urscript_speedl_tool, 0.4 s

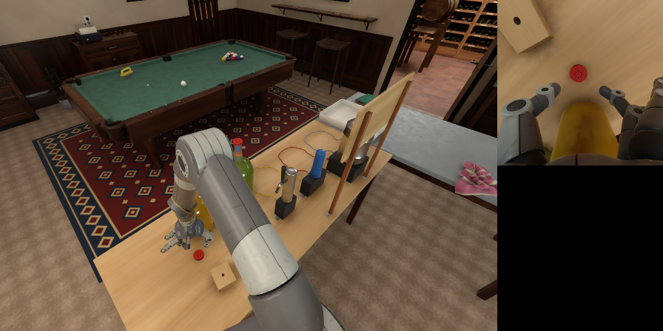R -232 932 524, 0 100 -1, -100 0 -4, 71, tips 0 -48 176, 30 125 157, 0 46 178, -30 122 159. Base. Camera 1027, 0 67 74, 100 0 0

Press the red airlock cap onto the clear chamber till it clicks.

speedl(in_tool([0.013, -0.012, 0.075, 0.00, 0.00, -0.01]), a=5)
rq_move(135)
set_thumb([0.000, 0.000, 0.000])
set_index([0.000, 0.000, 0.000])
set_middle([0.000, 0.000, 0.000])
set_ring([0.000, 0.000, 0.000])
set_base([0.000, 0.000, 0.000])
